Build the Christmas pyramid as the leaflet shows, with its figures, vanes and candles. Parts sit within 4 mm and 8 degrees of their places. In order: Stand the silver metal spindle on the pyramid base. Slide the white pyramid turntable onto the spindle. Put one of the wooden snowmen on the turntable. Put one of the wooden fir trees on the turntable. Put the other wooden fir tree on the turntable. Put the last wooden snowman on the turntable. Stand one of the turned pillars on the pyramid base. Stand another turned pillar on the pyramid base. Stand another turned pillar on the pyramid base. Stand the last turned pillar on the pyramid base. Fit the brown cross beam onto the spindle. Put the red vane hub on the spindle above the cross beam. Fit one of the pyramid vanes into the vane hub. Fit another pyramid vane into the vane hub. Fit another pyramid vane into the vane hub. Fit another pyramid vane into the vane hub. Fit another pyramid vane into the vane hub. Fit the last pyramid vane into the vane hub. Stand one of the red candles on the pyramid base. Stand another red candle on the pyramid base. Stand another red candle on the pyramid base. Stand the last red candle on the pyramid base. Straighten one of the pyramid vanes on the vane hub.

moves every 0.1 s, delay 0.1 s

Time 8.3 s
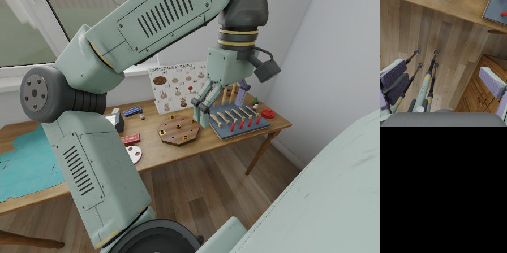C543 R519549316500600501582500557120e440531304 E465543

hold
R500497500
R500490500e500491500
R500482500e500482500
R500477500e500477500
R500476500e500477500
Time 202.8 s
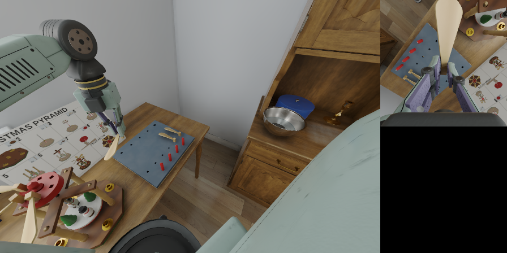C543 R437572325501600497404500473012e410535244 E465543

R484485477499467500500e502500477
R482487476499467500500e505497474
R483489475499468500500e505499474
R483489473499467500500e501506475
R481492471499467499500e500510474
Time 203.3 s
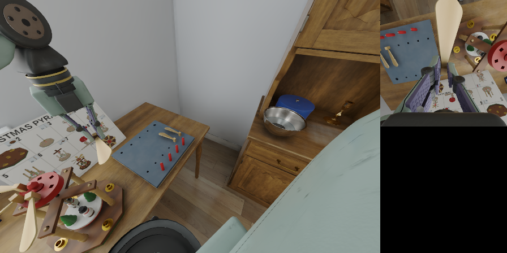C543 R429564312502600498437500423012e412533229 E465543

R479495469499467499500e501512472
R477498467499467500500e503512469
R476502466499468500500e505512468
R477507466499472499500e508511467
R478512469500476499500e514505465
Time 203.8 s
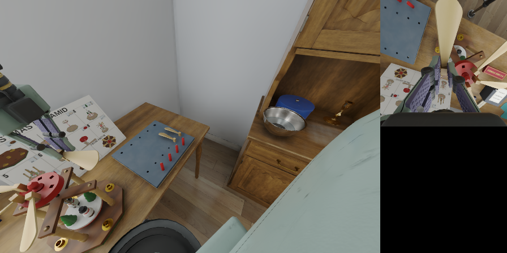C543 R417562295504600500493500400012e414539213 E465543

R483514476500482500500e514501472
R491513486499490501500
R496509494499495501500
R498504498500498500500
hold
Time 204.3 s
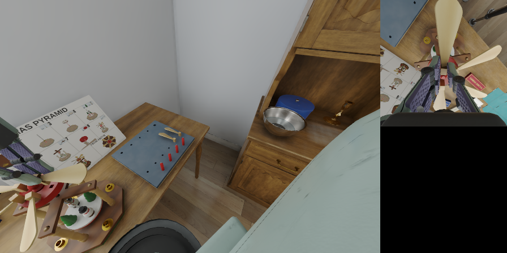C543 R410569284505600500521499402012e419542201 E465543

hold
hold
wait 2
R500500501
hold
hold
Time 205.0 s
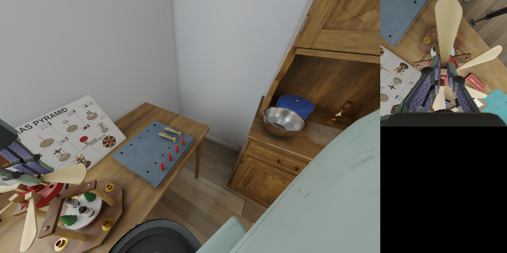C543 R410569284505600501522500402012e419542201 E465543

hold
R500501500
R501504499501500501500
R502505498502500502500
R501504499502500502500
R500504500
R500504500
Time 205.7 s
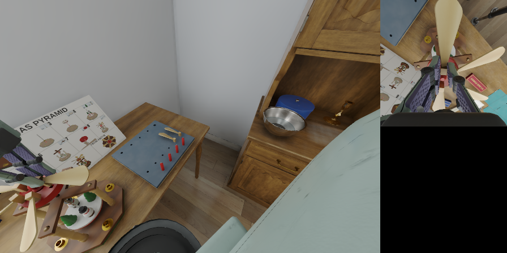C543 R410570284503600503522502402012e419543199 E465543

R500503500
R500502500
R500503500
R500503500
R500504500
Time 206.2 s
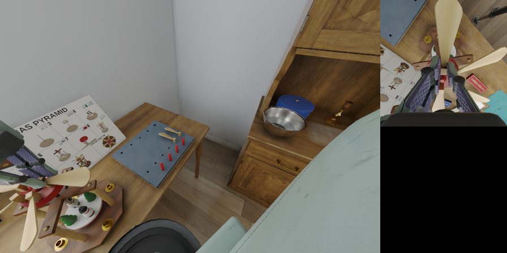C543 R410572284503600503522502402012e419544199 E465543

R500505500
R500505500
R500505500
R500505500
R500504500
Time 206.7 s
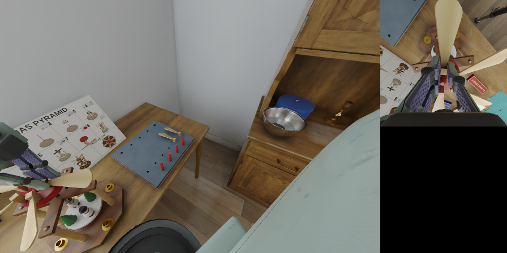C543 R410575284503600503522502402012e419545198 E465543

hold
hold
R500500499500504500500
R500500497500509500500
R500500495500516500500e504499495
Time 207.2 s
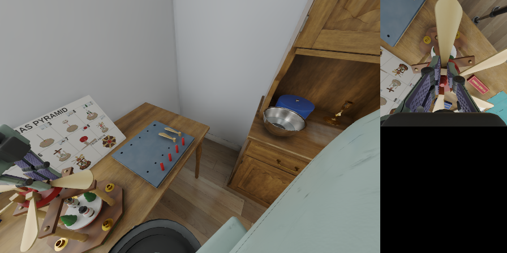C543 R410576284503600503520502402012e419546198 E465543

R499500493500523500500e506496494
R499500492500526500500e507495493
R498500493500527500500e503500495
R497500493500527500500e500504497
R496500493500528500500e502501496
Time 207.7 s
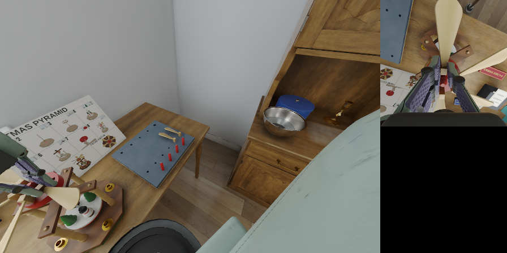C543 R410575280503600502479502402012e421545195 E465543

R495500493500527500500e504498496
R495500494500527500500e505496496
R494500495500525500500e502499498
R495500496500521500500e502499497
R496500498500515500500e503496498
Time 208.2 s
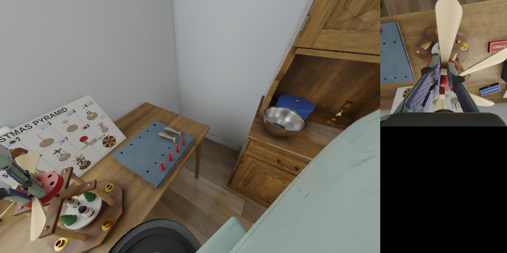C543 R407575277504600500435503424012e422545194 E465543

R498500499500509500500e505493498
hold
hold
hold
R500500500500500500510
